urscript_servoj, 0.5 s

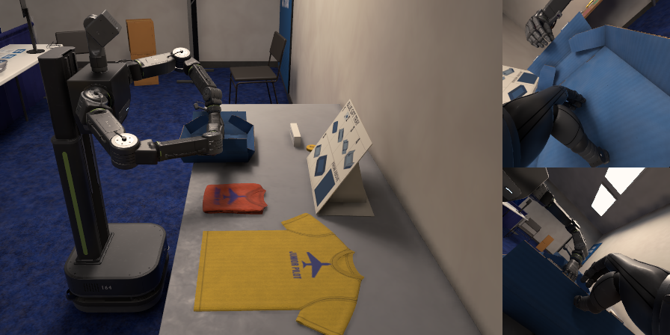R joints 66 58 -69 85 156 -67 -87, 505 -174 118, 0 67 -74, -1 74 67, 23, tips 12 21 105, 18 57 105, 4 57 105, -11 57 102, -24 59 92. L joints 99 38 -116 101 115 -33 -34, 494 55 13, 1 -3 -100, -18 98 -3, 81, tips 13 9 102, 18 -89 104, 3 -90 105, -10 -90 102, -23 -88 86. Torso joints 604. Base. Camera 628 -1746 808, 2 89 -46, 100 -2 1
servoj([1.1480, 1.0182, -1.2099, 1.4762, 2.7313, -1.1615, -1.5233]) # right
rq_move(182) # right
set_thumb([0.012, 0.021, 0.105]) # right
set_index([0.018, 0.057, 0.105]) # right
set_middle([0.004, 0.057, 0.105]) # right
set_ring([-0.011, 0.057, 0.102]) # right
set_little([-0.024, 0.059, 0.092]) # right
servoj([1.7230, 0.6672, -2.0216, 1.7569, 2.0031, -0.5823, -0.5877]) # left
rq_move(0) # left
set_thumb([0.013, 0.009, 0.102]) # left
set_index([0.018, -0.089, 0.104]) # left
set_middle([0.003, -0.090, 0.105]) # left
set_ring([-0.010, -0.090, 0.102]) # left
set_little([-0.023, -0.088, 0.086]) # left
set_torso([0.604])
set_base([0.000, 0.000, 0.0000])

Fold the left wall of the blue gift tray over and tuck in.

servoj([1.0838, 0.9989, -1.1302, 1.4482, 2.6918, -1.1914, -1.5142]) # right
rq_move(254) # right
set_thumb([0.016, 0.054, 0.092]) # right
set_index([0.017, 0.038, 0.099]) # right
set_middle([0.004, 0.048, 0.102]) # right
set_ring([-0.011, 0.051, 0.102]) # right
set_little([-0.023, 0.053, 0.092]) # right
servoj([1.7131, 0.6425, -2.0394, 1.7338, 1.9946, -0.5906, -0.5779]) # left
set_thumb([0.014, 0.006, 0.103]) # left
set_middle([0.002, -0.086, 0.107]) # left
set_base([0.000, 0.000, -0.0004])
